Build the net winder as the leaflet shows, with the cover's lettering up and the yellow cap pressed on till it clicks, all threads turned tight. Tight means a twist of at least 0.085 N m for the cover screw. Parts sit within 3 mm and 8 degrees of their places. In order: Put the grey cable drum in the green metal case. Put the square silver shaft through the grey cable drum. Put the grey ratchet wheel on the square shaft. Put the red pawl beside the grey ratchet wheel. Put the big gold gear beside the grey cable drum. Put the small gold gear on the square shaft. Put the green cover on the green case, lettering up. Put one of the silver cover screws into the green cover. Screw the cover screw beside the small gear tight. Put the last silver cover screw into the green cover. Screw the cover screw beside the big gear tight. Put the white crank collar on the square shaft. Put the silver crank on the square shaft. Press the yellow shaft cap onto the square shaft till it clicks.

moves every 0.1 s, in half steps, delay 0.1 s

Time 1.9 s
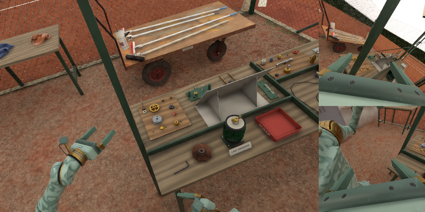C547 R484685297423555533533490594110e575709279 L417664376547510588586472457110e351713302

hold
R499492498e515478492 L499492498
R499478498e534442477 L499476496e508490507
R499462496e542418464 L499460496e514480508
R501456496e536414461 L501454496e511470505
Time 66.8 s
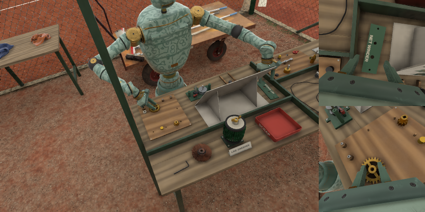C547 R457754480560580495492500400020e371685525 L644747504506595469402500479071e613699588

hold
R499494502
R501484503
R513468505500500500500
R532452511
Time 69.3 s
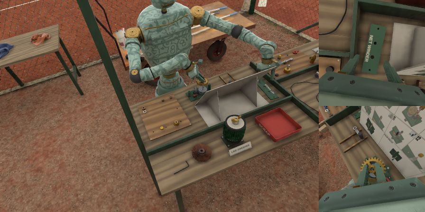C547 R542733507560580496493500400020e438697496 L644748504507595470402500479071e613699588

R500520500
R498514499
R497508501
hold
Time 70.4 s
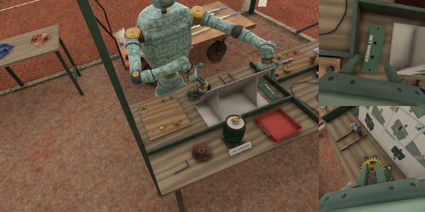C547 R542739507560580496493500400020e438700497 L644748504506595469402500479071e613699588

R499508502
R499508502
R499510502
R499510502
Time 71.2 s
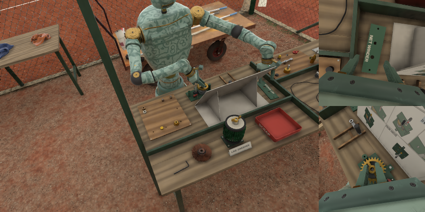C547 R542744507559580496493500400020e438702498 L644748504506595469402500479071e613699588

R498508499
R500508500
R500510500
R500510500
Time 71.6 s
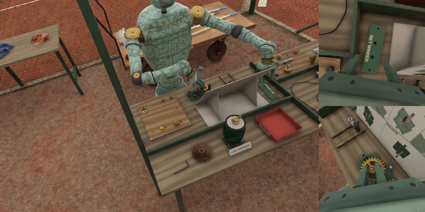C547 R542746507559580496493500400020e438703499 L644747504506595469402500479071e613699588

R500510500
R500508500
R500504500
hold
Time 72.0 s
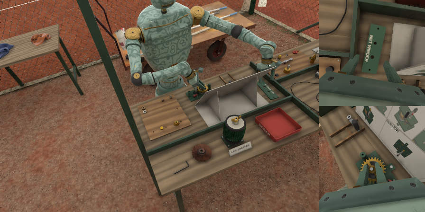C547 R542748507560580496493499400020e438705499 L644747504507595469402500479071e613699588

R500498500
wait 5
R500498500500500500510
R500498500500500500506
hold
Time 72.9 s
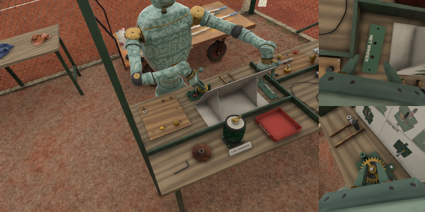C547 R542748507559580496493499400030e438705499 L644747504506595469402500479071e613699588

hold
R499494502
R499486502
R496472498500502500500
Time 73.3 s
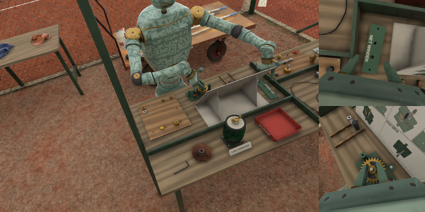C547 R542747507559580496493500400026e438704499 L644747504506595469402500479071e613699588

R492458494500504500500
R481454477499510497500
R465462455499518497500
R450476433499524497503
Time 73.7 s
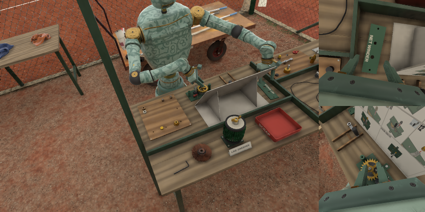C547 R538738502560580491486499401026e434700497 L644748504506595469402500479071e613699588

R438490420499528497500
R434500414499532497500
R433504411497532497500
R433506411497532497504
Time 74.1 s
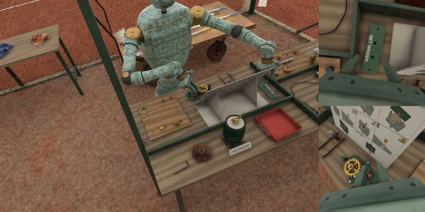C547 R524737484558578477464499407029e420699498 L644747504506595469402500479071e613699588

R433508411497532497500
R431510412499532497500
R431512412499532497500
R432512413498532495503
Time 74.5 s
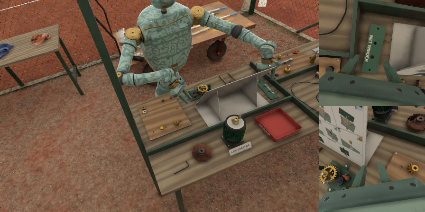C547 R510740466553576463444499417033e410700501 L644747504506595469402500479071e613699588

R432516413497532497500
R433518416497532497500
R437522422497530497500
R448522437499526497500
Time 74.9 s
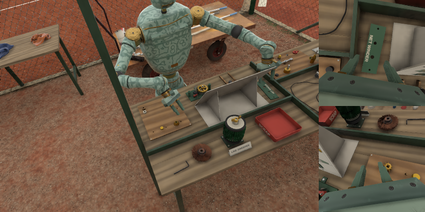C547 R495744448545574451426500432036e404701503 L644747504506595469402500479071e613699588

R466518457499518497500
R481512477498510499500
hold
hold
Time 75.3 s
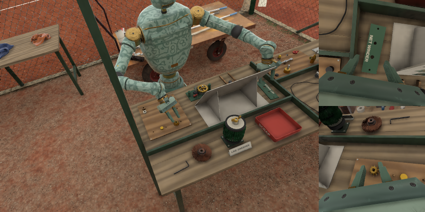C547 R490747442541574446421500439036e403702504 L644747504506595469402500479071e613699588

R501498503500500500500
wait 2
R502510501
R503522499
R502530501e506506500
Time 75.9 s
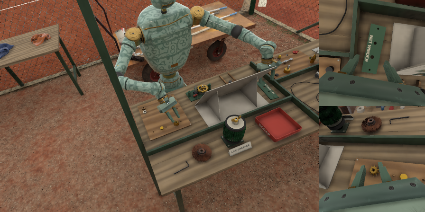C547 R490747442541574446421500439036e404703504 L644747504507595469402500479071e613699588

R500530500500500500497e504506502
R498520499
R497512501
hold
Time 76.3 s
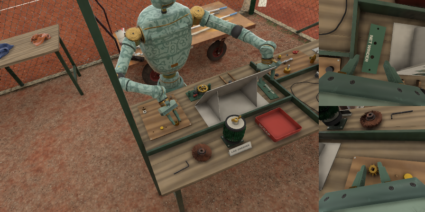C547 R491753442541574447421500439033e405705505 L644748504506595469402500479071e613699588

hold
R500498500500500500478
hold
hold
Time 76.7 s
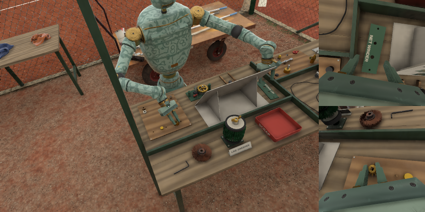C547 R491754441541574447421500439021e405705505 L644747504506595469402500479071e613699588

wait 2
R501490503
R502478505500496500500
R506466511500488500500
R512462518500480500500
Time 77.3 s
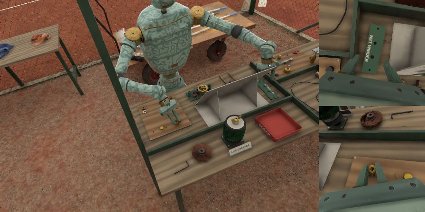C547 R491751442542574447422500437021e404703504 L644748504506595470402500479071e613699588

R520464530500472500500
R526470537500466500500
R528476542500464500500
R529478545500462500500
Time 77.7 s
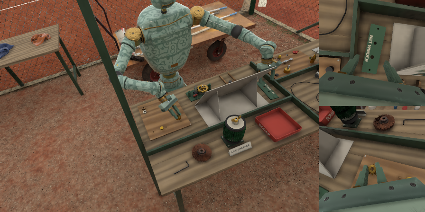C547 R495745447551574456434500425021e402700504 L644747504506595469402500479071e613699588

R528480547500462500500
R529480545500462500500
R529482545500462500500
R528482547500464500500
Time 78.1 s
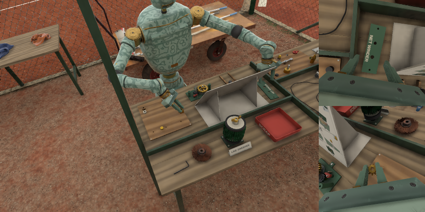C547 R501741456561574471457500410021e402697503 L644747504506595469402500479071e613699588

R528482547500464500500
R528482547500462500500
R526482546500462500500
R526484548500462500500
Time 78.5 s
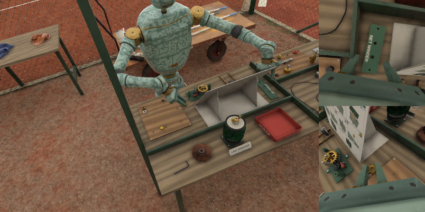C547 R508737467566574491487500401021e406695500 L644747504507595469402500479071e613699588

R526486548500462500500
R526484548500464500500
R526484548500464500500
R526486548500462500500
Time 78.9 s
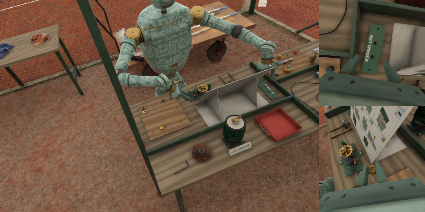C547 R513734476567574507511500401021e410694499 L644747504507595470402500479071e613699588

R526486548500462500500
R524486547500464500500
R524486547500464500500
R524488547500462500500
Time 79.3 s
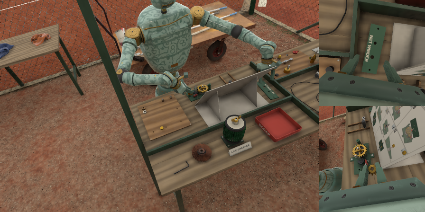C547 R520731487561574527540500409021e419692496 L644747504507595470402500479071e613699588

R524488547500462500500
R522490546500464500500
R522492546500464500500
R522494546500464500500
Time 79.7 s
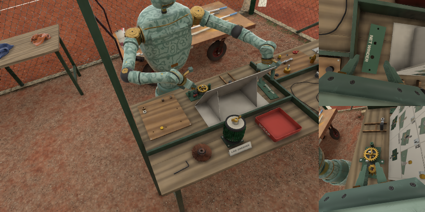C547 R525729496552574543564500423021e429690494 L644747504507595470402500479071e613699588

R519502538500468500500
R515508530500474500500
R509510519500484500500
R502510510500492500500
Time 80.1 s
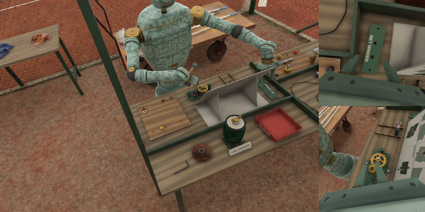C547 R529730503542574553578500438021e436690494 L644748504507595470402500479071e613699588

hold
hold
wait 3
R499500502
R499504502
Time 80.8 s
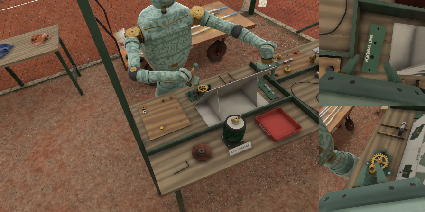C547 R529731504540574554580500440021e437690494 L644747504506595469402500479071e613699588

R497508501
R497510501501500498500
R498510499
R500510500
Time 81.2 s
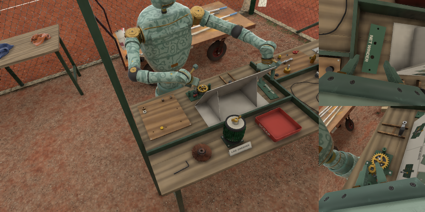C547 R529733504540574554580500440021e437691494 L644747504506595469402500479071e613699588

R500510500
R499510502
R499510502
R500510500
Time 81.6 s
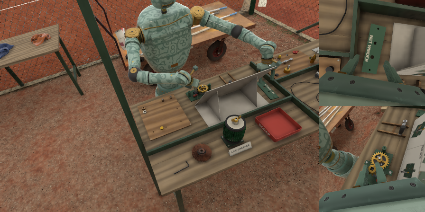C547 R529736504540574554580500440021e437693495 L644747504506595469402500479071e613699588

R500512500
R499512502
R499510502
R500508500
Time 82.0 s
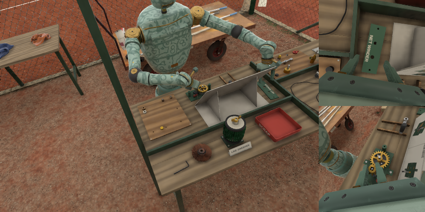C547 R529738504540574554580500440021e437694495 L644747504506595469402500479071e613699588

R500510500500502500500
R499512502
R499510502
R499510502
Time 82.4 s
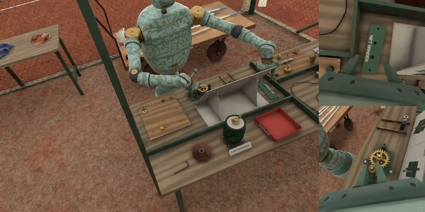C547 R529741504541574554580500440021e437695495 L644747504506595469402500479071e613699588

R499510502
R499510502
R498510499
R498510499
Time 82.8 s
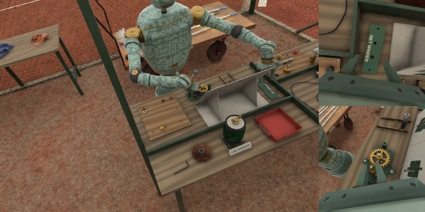C547 R529743504541574554580500440021e438696496 L644747504506595469402500479071e613699588

R500510500
R499510502
R499512502
R500510500
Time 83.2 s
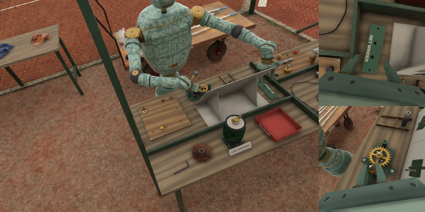C547 R529746505541574554580500440021e438698496 L644747504506595469402500479071e613699588

R500510500
R499508502500502500500
R499506502
hold
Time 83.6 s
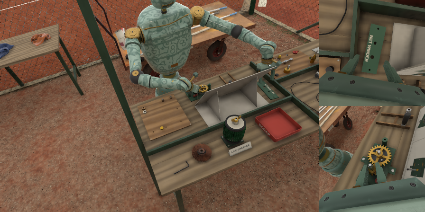C547 R529748505541574554579500439021e438698497 L644747504506595469402500479071e613699588

hold
R500502500500500500510 L498516499
R500500500500500500506 L496534498500498500500
R499490502 L496546498
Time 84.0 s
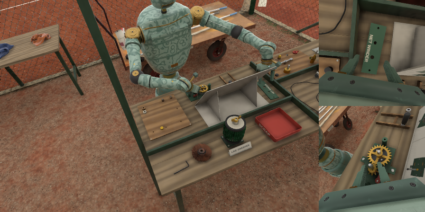C547 R529748504541574554579500439031e438699497 L644750504506595470402500479071e613700588

R499476502 L496546498500498500496
R497460501499502502500 L496534498
R496448500498506504500 L498518499500500500472
R487444499496514509500
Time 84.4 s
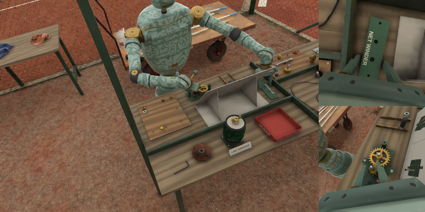C547 R529741504541574553578501437027e436695495 L643758503507595470402500478055e611704587

R480450496496522516500 L499502502
R466462492495528517500 L499496502
R454474491494530519500 L499488502
R446486490494532519500 L499474502
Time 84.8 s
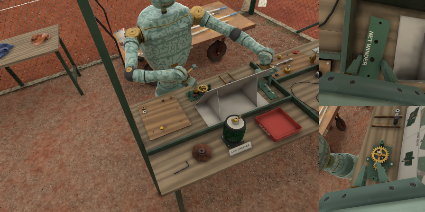C547 R523733503541580543566506425027e431690494 L643758504506595470402500478056e611704587

R443496491494532519500 L499464502
R440504492494532519500 L500466500
R440508492496532520500 L500476500
R441510490496532520500 L499488502
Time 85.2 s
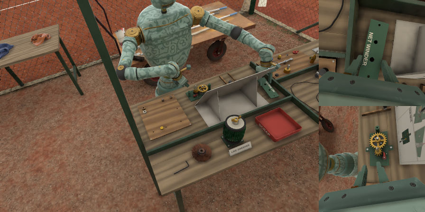C547 R511732501538587530545511412027e420685494 L643752503507595470402500478056e612701587

R441514490493532521497
R440516492493530521500
R440518492496530520500
R441520490496532520500
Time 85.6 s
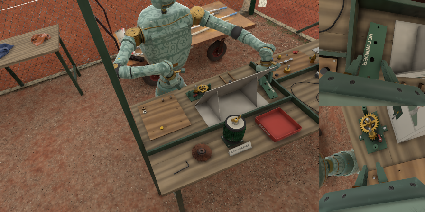C547 R497736499529594517519512403024e409682496 L643751504506595470402500478056e613700587

R441520490493532521500
R441522490493532521500 L500498500
R442524493493532521500
R442526493494532519500
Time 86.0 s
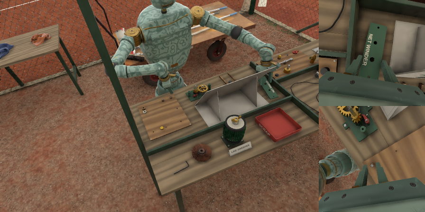C547 R486740498519598509496510401024e404681498 L643751504507595470402500478056e613701587

R445526492494532519500
R447528493494530519500
R452530495494528519500
R464526498496524516500
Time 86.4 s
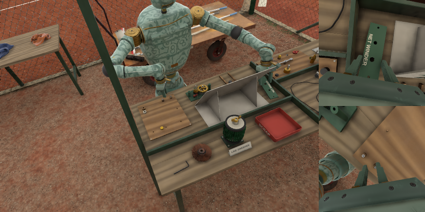C547 R473747496505600501470502405024e399681500 L643751504507595470402500478056e613701587

R477518499498516510500
R487508499500508506500
hold
R500500500
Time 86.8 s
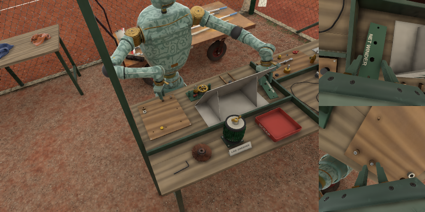C547 R470749496500600500463500407024e399682500 L643751504507595470402500478056e613701587

hold
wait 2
L495504513
L487510525
L483518536
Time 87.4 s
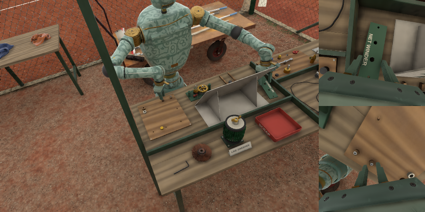C547 R470750496500600500463500407024e399682500 L643752505507595470402500478056e613701588

L480522542
L483522541
L487520531
L492514518
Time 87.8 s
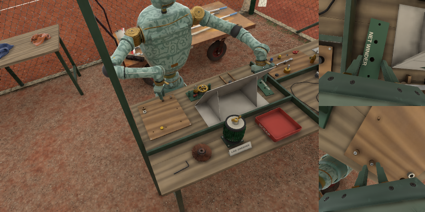C547 R470750496500600500463500407024e399682500 L639757513507595469402500478056e615704600

L494510508500500500512
hold
hold
hold
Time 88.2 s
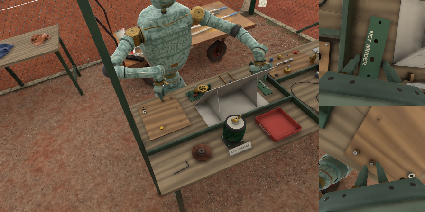C547 R470750496500600500463500407024e399682500 L638759514507595469402500478068e615705601

hold
L501494498
L501488492
L506484476
L509486463
